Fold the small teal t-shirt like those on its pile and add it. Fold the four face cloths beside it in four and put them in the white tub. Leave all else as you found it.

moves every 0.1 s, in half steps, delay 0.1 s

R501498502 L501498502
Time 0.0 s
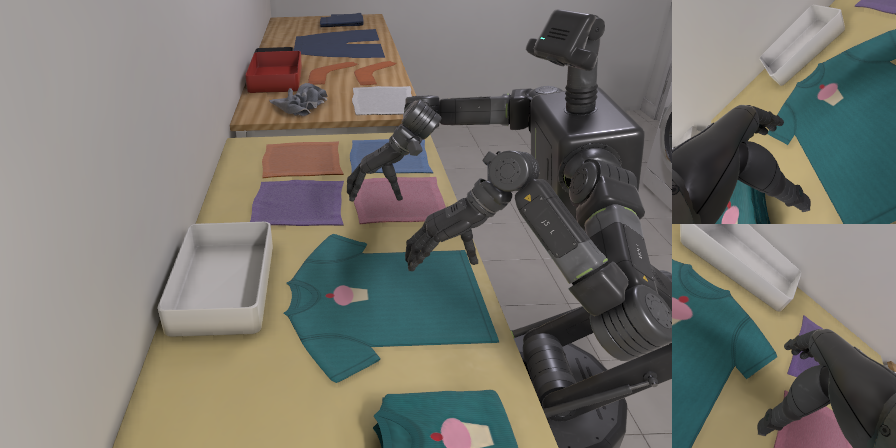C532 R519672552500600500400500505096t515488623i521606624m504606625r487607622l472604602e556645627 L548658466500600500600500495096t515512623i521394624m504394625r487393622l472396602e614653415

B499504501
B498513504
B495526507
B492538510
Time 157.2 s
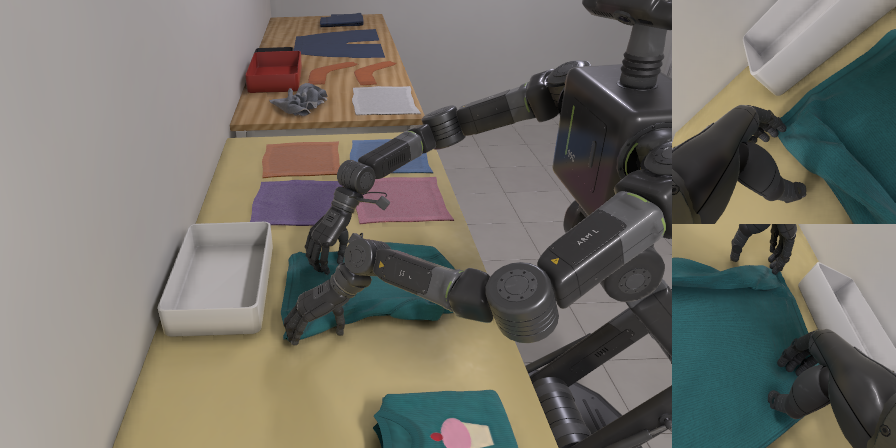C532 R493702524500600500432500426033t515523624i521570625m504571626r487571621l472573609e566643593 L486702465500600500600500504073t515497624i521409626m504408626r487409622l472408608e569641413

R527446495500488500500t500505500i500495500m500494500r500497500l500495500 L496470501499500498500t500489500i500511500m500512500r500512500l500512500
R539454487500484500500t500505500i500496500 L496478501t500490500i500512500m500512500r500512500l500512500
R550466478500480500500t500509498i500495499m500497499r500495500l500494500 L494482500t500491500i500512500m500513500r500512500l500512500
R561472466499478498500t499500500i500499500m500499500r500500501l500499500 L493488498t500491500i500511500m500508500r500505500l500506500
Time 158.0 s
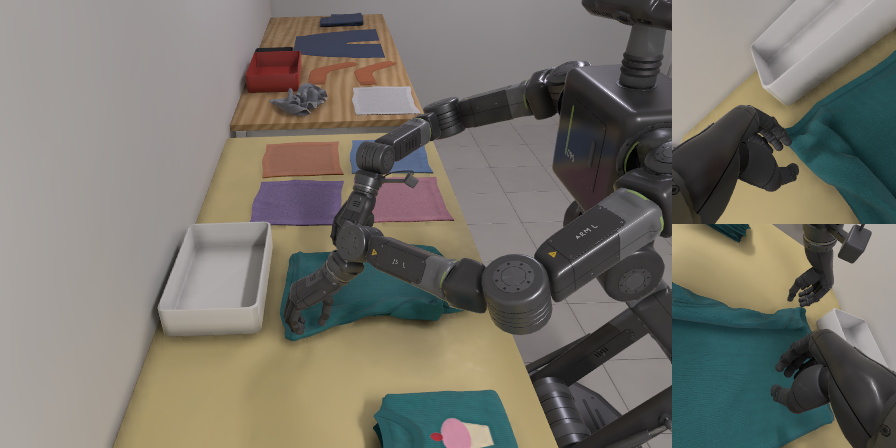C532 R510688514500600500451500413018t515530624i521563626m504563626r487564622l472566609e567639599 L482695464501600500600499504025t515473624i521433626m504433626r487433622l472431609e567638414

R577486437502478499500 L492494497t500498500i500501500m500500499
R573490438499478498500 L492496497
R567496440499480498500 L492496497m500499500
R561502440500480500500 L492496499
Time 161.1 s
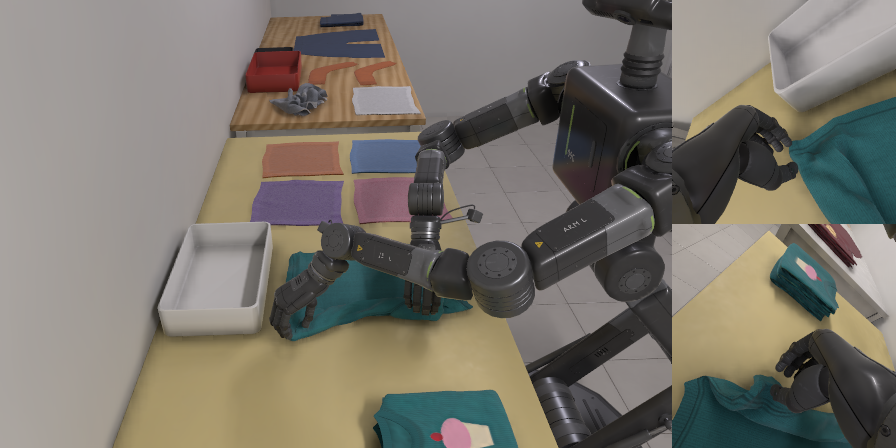C532 R545695476500600500493500400018t515530625i521563626m504563626r487563622l472566609e562647576 L475697464500600500596500526022t515472624i521435626m504434625r487434622l472432609e564638424

R503512500500498500500 L503508500500486500500
R500516500 L500508500500490500500
R501520502500498500500 L501510502500492500500
R501518502 L503508500500494500500
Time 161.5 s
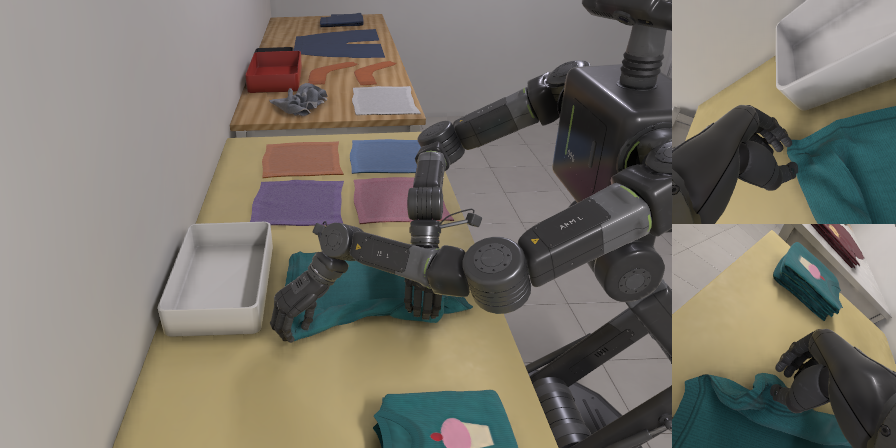C532 R545698476500600500494500400018t515530625i521563626m504563626r487563622l472566609e562648576 L475699464500600500594500535022t515472624i521435626m504434625r487434622l472432609e563638427

R503512500 L503506500500496500500
R503506500
hold
R501500502
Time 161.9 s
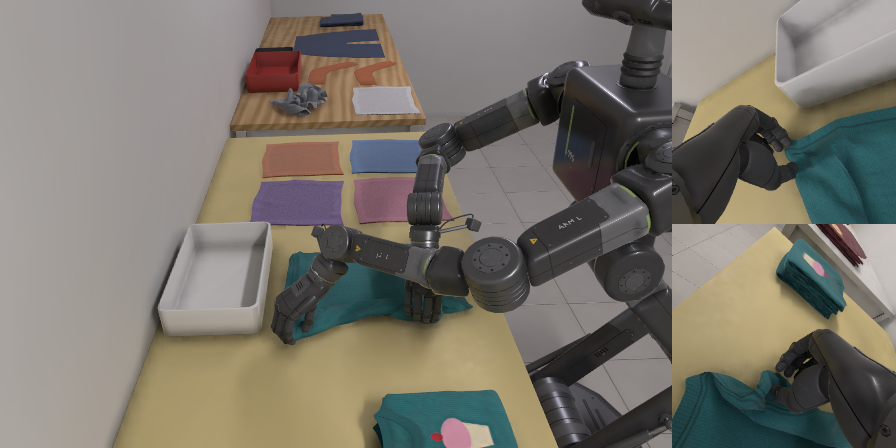C532 R545700476500600500494500400018t515530625i521563626m504563626r487563622l472566609e563649575 L475701464500600500593500537022t515472624i521435626m504434625r487434622l472432609e563639428

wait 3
R501502502 L503500500
R501508502 L503508500
R503512500 L503514500
R503514500 L501514502
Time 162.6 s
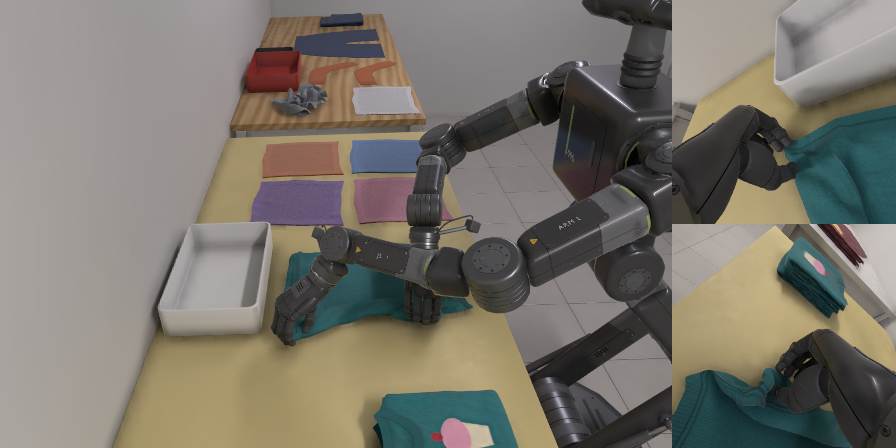C532 R545701476500600500494500400018t515530625i521563626m504563626r487563622l472566609e563649575 L475701464500600500593500537022t515472624i521435626m504434625r487434622l472432609e563639428

R502510499 L501510502
R501506502500498500500 L501508502i500499500
hold
R501504502 L503508500
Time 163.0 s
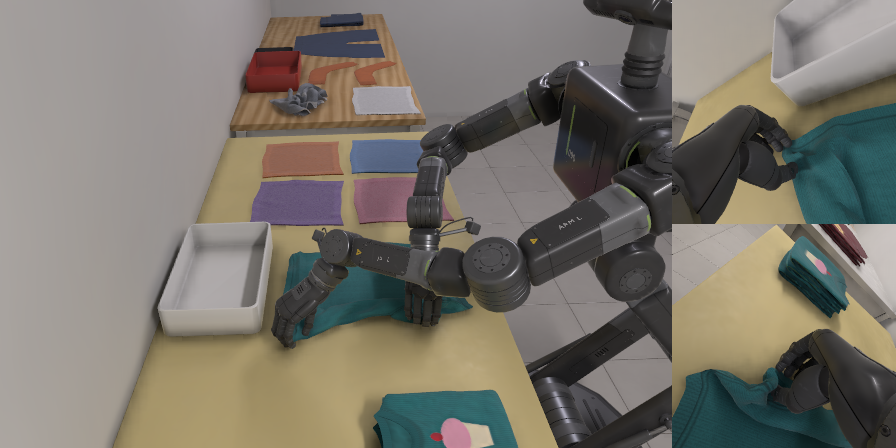C532 R545702476500600500495500400018t515530624i521563626m504563626r487563622l472566609e564650575 L475703464499600500593501537021t515472624i521436625m504434625r487434622l472432609e563640429

Li500498500
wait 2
Lt501500500i501498501
Rt501499500
Li501498501
Li500497501
hold
Rt500502500i500496500m500497500r500497500l501497500 Lt501497500i500501500m500502500r500503500l500503500
Rt500504500i500494500m500494500r500495500l501495500 Lt501495500i500504500m500505500r500505500l500505500
Rr500495500 L504506499r500505500l500505500
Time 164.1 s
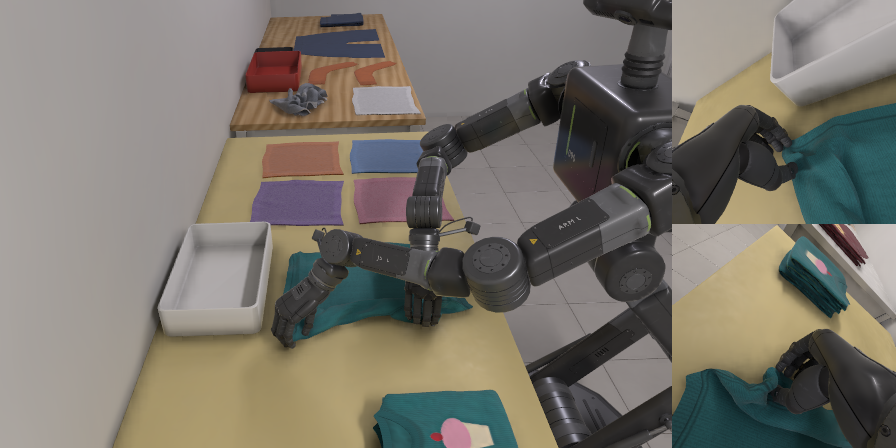C532 R545702476500600500495500400018t515530624i521563626m504563626r487563622l472566609e564650575 L475703464499600500593501537022t514472624i521436625m504434625r487434622l472432609e563640430

Rt500504500i500494499m500494499r500495500l500495500 Lt500495500i500504500m500505500r500505500l500505500
R503506500t500504500i500494499m500494499r500495500l500496500 Lt500496500i500504500m500505500r500505500l500505500
Rt500504500i500495500m500494500r500495500l500495500 L503506497t500496500i500504500m500505500r500505500l500505500
R503504500t500504500i500496500m500495500r500494500l500495500 Lt500495500i500504500m500505500r500505500l501505500
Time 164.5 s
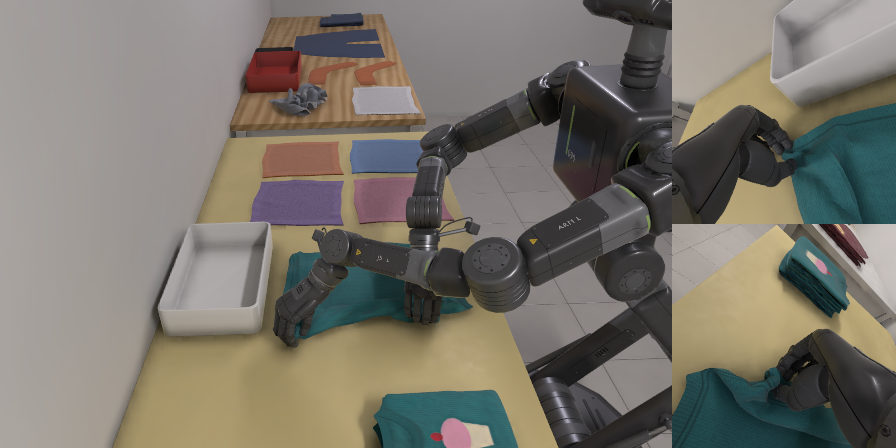C532 R545703476500600500495500400006t515534624i521555625m504556625r487557622l473559609e564650575 L474703464499600500593501537011t515466624i521440625m504441625r487441622l472439609e563640429

Rt500505500i500495500m500495500r500494500l500495500 Lt500495500i500504500m500505500r500505500l501505500
R500504500t501501500i500494499m500494500r500494500l500495500 Lt500495500i500504500m500505500r500505500l500505500
Ri500494499r500495500l500495500 Lt500494500i500504500m500505500r500506500l500505500
Rt502516495i499491497m500496498l500496500 Lt500494500i500505500m500506500r500506500l500505500
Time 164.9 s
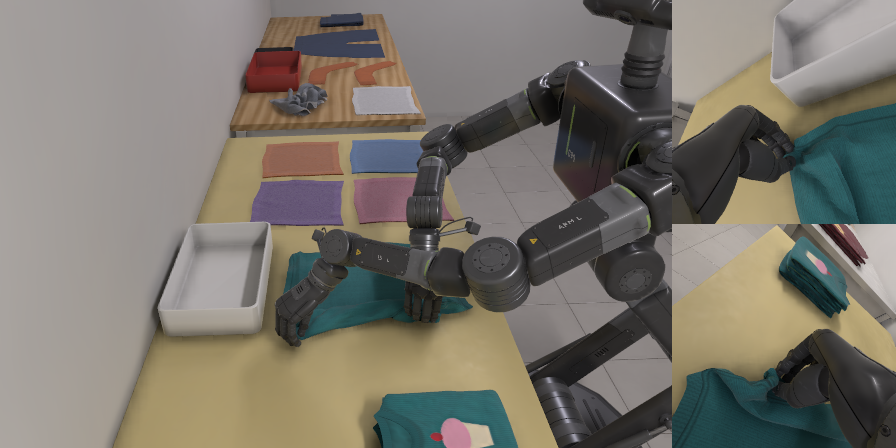C532 R545702476500600500495500400001t514535625i521552626m504550626r487550622l472553609e564650575 L474703464499600500593501537002t515462625i521444625m504446626r487447622l473445609e563640430

Rt503530487i498485493m501493495 Li500506500m500506500l500504500
R501504502t505541479i497480490m501490493 L504508499t500497499i500507499m500506499
L504508499t501487496i499507498m501505497
Rt506538480 Lt502471489i498514494m501509495
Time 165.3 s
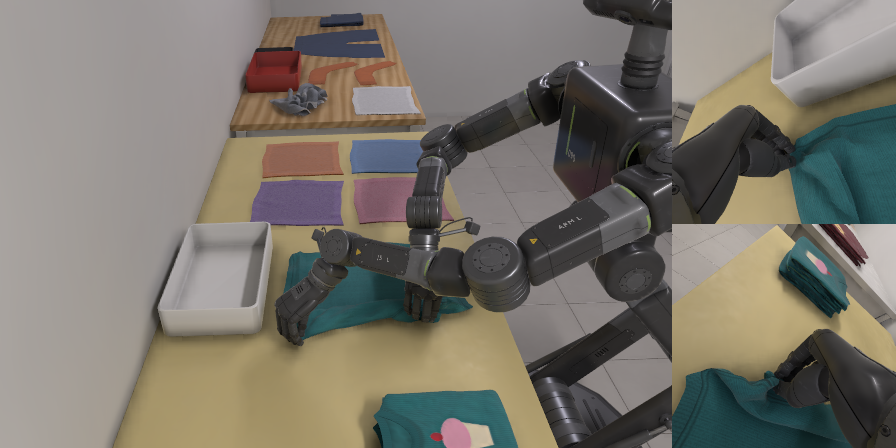C532 R545703476500600500495500400000t514537624i520550625m505549626r487547622l472549609e564650575 L474703464499600500593501537000t515462626i521446626m504449627r487452622l472450609e563640430

R501504502 L504506499t505458480i498520490m501512493
Lt506455477i498523489m501514492
hold
Lm503511493
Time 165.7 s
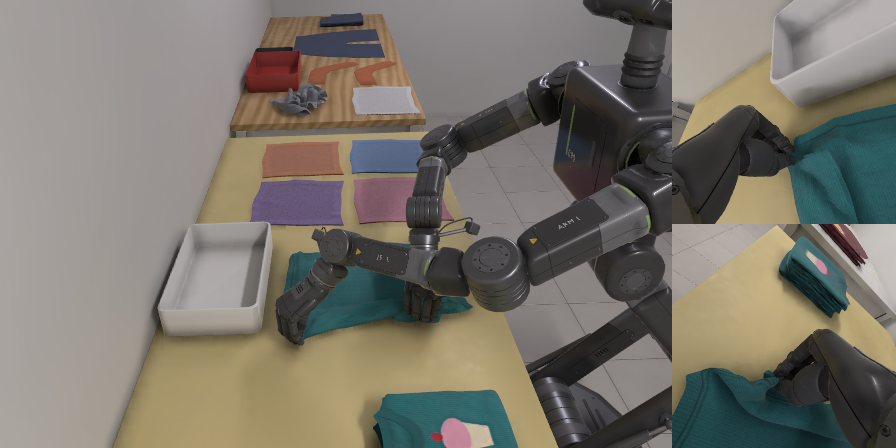C532 R545703476500600500495500400000t515539624i521550626m504549625r487547622l472549609e564650575 L474703464500600500593500537000t514460626i520446626m502450626r487453622l472451609e563640430

hold
hold
Lm502507497
hold
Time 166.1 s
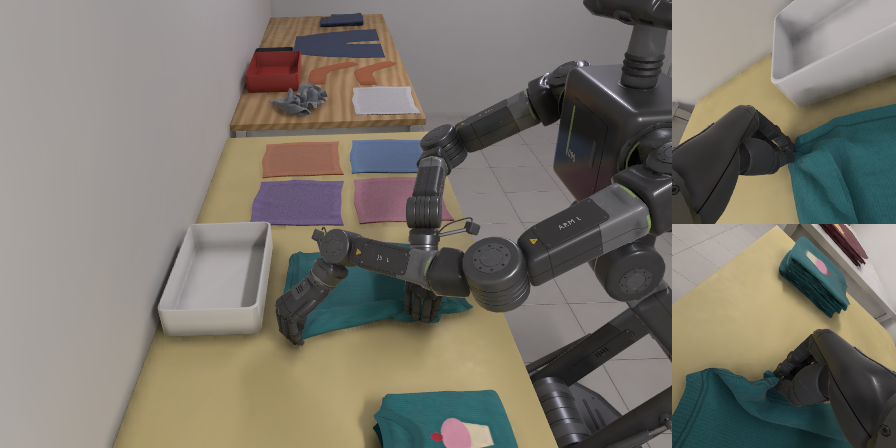C532 R545703476500600500495500400000t515539624i521550626m504549625r487547622l472549609e564650575 L474703464499600500593501537000t514456625i522445627m503455623r487453622l472451609e563640429

Lm502507496
hold
hold
R503496497498500501500 L504498499497502500500m501508495
R503486495496500501500 L506490500496506501500
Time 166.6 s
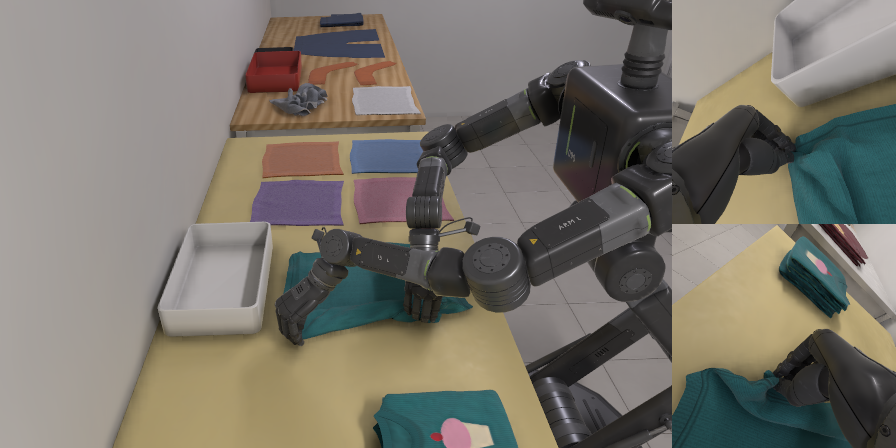C532 R545703476500600500495500400000t515539624i521550626m504549625r487547622l472549609e564650575 L474703464499600500593501537000t515456625i523445627m504455624r487453622l472451609e563640429

R501474492493500501500 L506478500494510502500
R501464492490502501500 L506468500491510502500
R502458493490502501500 L504464502490512503500t505462479
R505456496489500502500 L503462503488512505500
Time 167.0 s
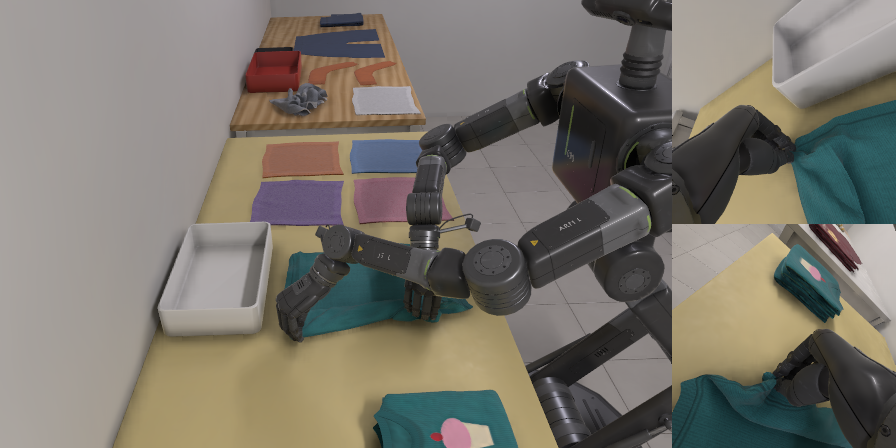C532 R545700474500600497495497400000t515540624i522550626m504549625r487547622l472549609e564650576 L475700464498600497594502533000t515456625i523445627m504455624r487453622l472451609e563639427

R503456497486500502500 L502462506485512507500
R502458499480500501500 L504462507482512507500
R503458500479500500500 L503466510481512506500
R501458502480500501500 L502464514482510507500
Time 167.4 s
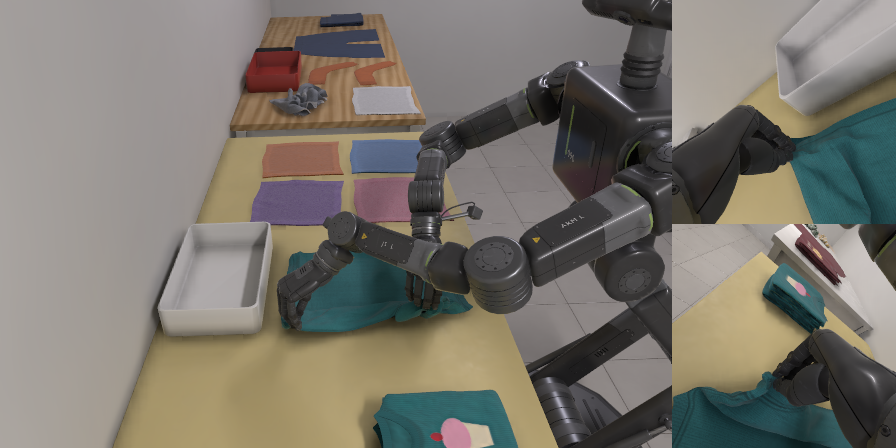C532 R545690473499599486495486401000t515540624i522550626m504549625r487547622l472549609e564649579 L475693464493599487597510523000t515454624i523445627m504456624r487453622l472451609e562636425

R503458500480500501500 L503466519482510507500
R501458502480500501500 L503466519482510507500
R503462500482500500500 L501470517484510506500
R501466502484500500500 L501472517487510506500e491480508
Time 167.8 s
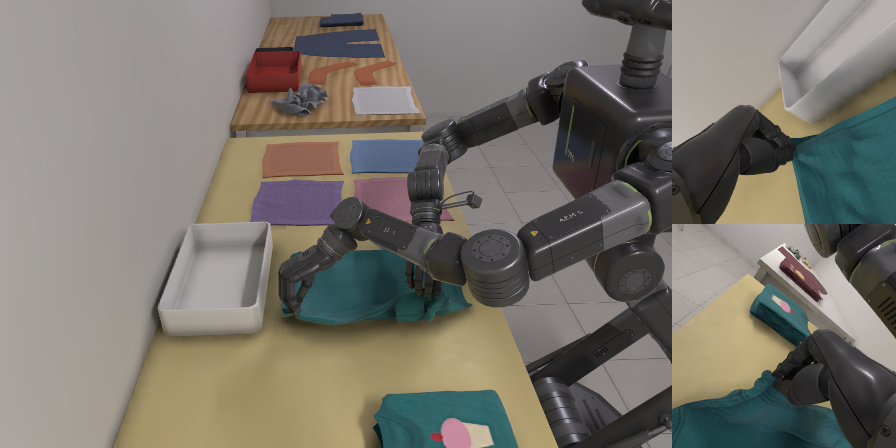C532 R545682473498596472495472404000t515540624i522550626m504549625r487547622l472549609e566650584 L475686467488596475598516515000t515454624i523445627m504456624r487453622l472451609e561634426

R503474500487500500500 L502480514488508505500e492484509
R501480502490500501500 L501484510491504502500
R501490502 L502492506496502501500
hold
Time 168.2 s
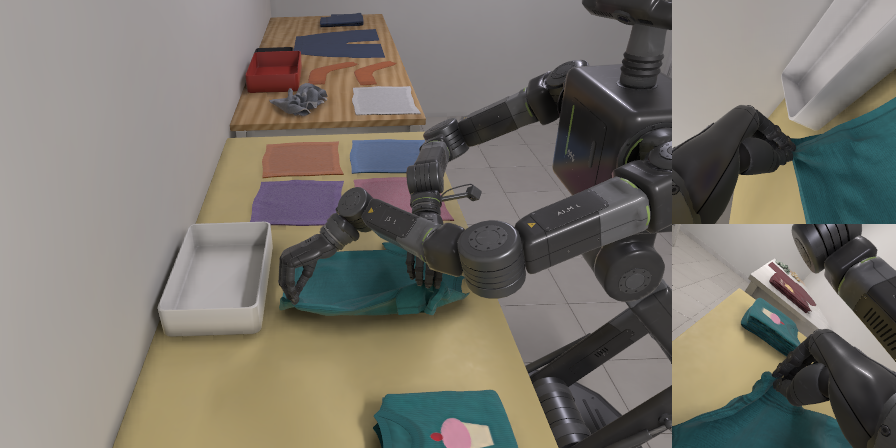C532 R545676472498593463495463407000t515540624i522550626m504549625r487547622l472549609e567650586 L475682469483593468598520508000t515453624i523445627m504456624r487453622l472451609e560631428

hold
hold
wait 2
R503498497
hold
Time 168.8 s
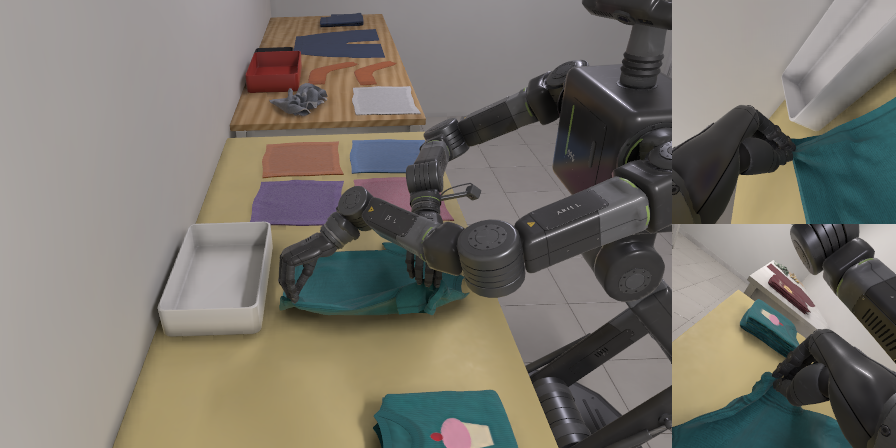C532 R545676472498593463495463407000t515540624i522550626m504549625r487547622l472549609e568650586 L475681470483593467598521507000t515453624i523445627m504456624r487453622l472451609e560631428

hold
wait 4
R502498509496500501500 L500494506497500503500
R503496516490500501500 L495490512493500504500
R502496524483500501500 L492490518487500506500
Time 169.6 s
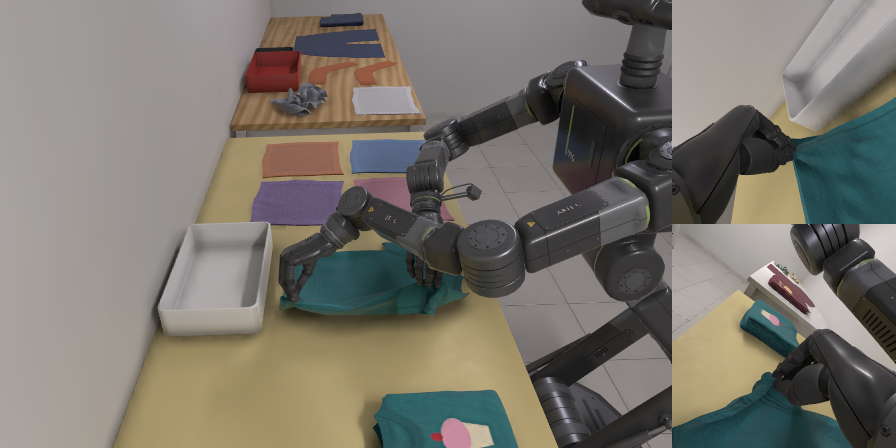C532 R545676472498592462495462408000t515540624i522550626m504549625r487547622l472549609e568650587 L474681470482593467597521507000t515453624i523445627m504456624r487453622l472451609e560631428

R502496530480498501500 L490490522485500507500
R503498534480498501500 L492492525484500509500
R503500534480500501500 L494494526484500509500
R501502536479500503500 L498500528482498507500
